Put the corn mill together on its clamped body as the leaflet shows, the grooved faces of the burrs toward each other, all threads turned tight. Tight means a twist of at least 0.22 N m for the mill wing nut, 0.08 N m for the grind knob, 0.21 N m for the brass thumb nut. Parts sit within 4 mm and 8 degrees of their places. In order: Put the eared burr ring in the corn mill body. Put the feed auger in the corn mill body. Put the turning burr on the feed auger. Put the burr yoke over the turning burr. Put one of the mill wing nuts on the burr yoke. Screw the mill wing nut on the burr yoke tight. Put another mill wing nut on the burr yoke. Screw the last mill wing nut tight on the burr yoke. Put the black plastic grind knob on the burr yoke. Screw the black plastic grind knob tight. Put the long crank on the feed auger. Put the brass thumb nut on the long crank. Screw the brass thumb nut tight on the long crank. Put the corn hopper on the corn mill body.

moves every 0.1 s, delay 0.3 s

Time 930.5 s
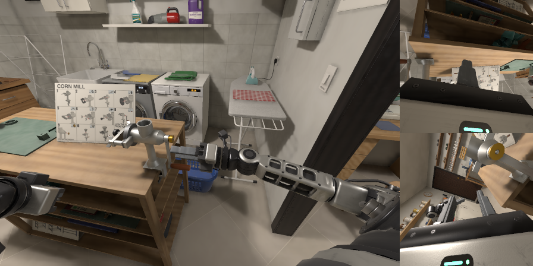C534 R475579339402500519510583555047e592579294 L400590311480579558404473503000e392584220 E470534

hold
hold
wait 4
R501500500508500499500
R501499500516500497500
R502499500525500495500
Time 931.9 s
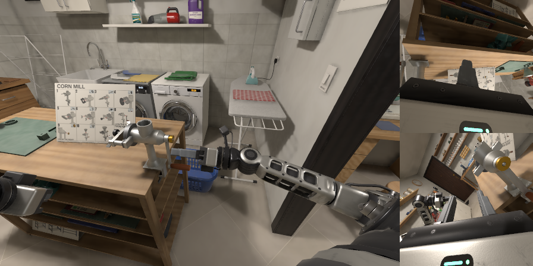C534 R477578339402500519516554583047e591582290 L397589310479579557404472503000e391583220 E470534

R503499499536500493500
R503499499536500493500
R503498500537500493500
R503498500537500493500
R503497501536500493500
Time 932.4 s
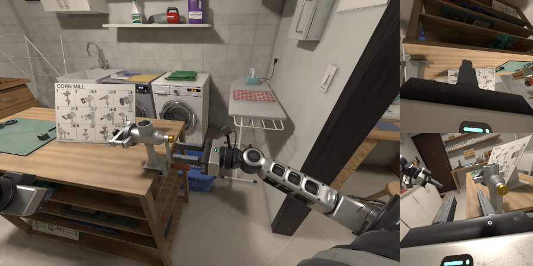C534 R478577339402500519519488598047e589588285 L397589310479579557404472503000e391583220 E470534

R503496503535501493500
R503492511530504489500
R504487519523509486500
R503482524515512486500e516468529
R502481525508513487500e498487522
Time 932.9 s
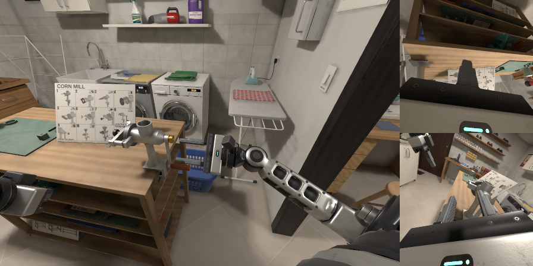C534 R480576340402501520514429569047e587590283 L397589310479579557404472503000e391583220 E470534

R502480527504514488500e483505517
R504480531503516487500e475508521
R505475540505519481500e468499535
R506468547506521476500e454493546
R508465548506522474500e451480551
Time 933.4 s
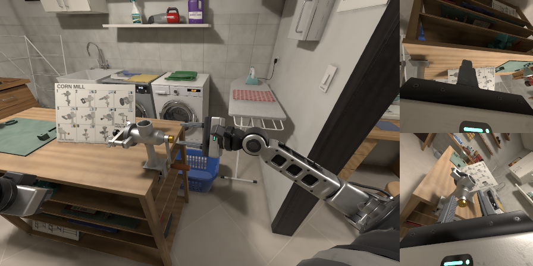C534 R481566353412519543506414551047e585584296 L397589310478579557404472503000e391583220 E470534

R508468544505520475500
R507474534504515479500
R505482523503510485500
R503491512502505492500
hold
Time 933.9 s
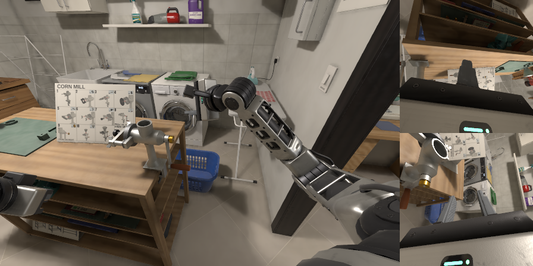C534 R485551376446543572486411543047e563573319 L397589310478579557404472503000e391583219 E470534

hold
hold
hold
R500500500503497495500
R500500500506494489500
R500499500510490482500
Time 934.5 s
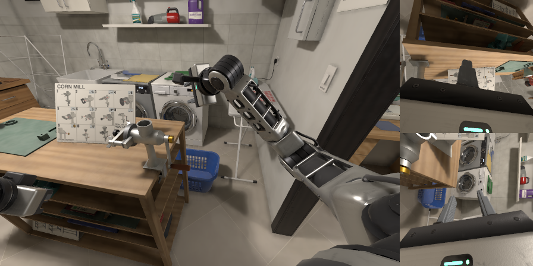C534 R486547380456547576479412542047e560570322 L398589310479579557404472503000e391583219 E470534

R500499500512487478500
R500499500514485475500
R500500500515484474500
R500499500515483474500
R500499500515483474500
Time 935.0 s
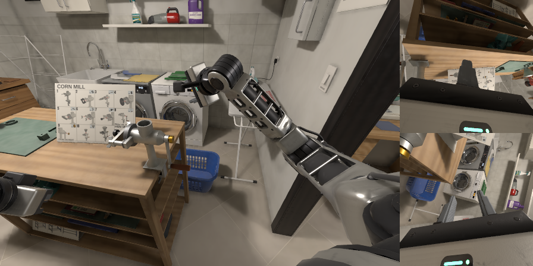C534 R486547380456547577449417523047e564565323 L397589310479579557404472503000e391583219 E470534

R500500500514484475500
R500500499513486476500e509486502
R500500499511488481500
R500499500508491486500
R500500500504495492500
